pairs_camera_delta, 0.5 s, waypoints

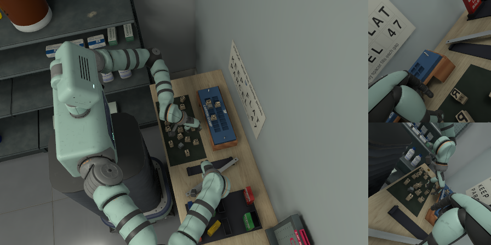R 84 202 1177, 4 45 89, -16 -88 45, 60, tips 13 -11 103, 13 88 104, 5 36 63. L 43 39 1386, 5 45 89, -99 10 0, 16, tips 13 -19 104, 13 -60 106, 5 -36 62. Base. Camera 1321, -4 -45 -89

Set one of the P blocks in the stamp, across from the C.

R: position x=+0 y=+0 z=+0 grip=+1 thumb thumb_x=+0 thumb_y=+0 thumb_z=+0 index index_x=+1 index_y=+1 index_z=+0 middle middle_x=+0 middle_y=+0 middle_z=+0 | L: position x=-26 y=+23 z=+6 rotation rx=+0.1 ry=+0.8 rz=+2.4 grip=+1 thumb thumb_x=+0 thumb_y=+1 thumb_z=+0 index index_x=+0 index_y=+0 index_z=+0 middle middle_x=+0 middle_y=+0 middle_z=+0 | base forward=+0 left=+0 turn_left=+0.0
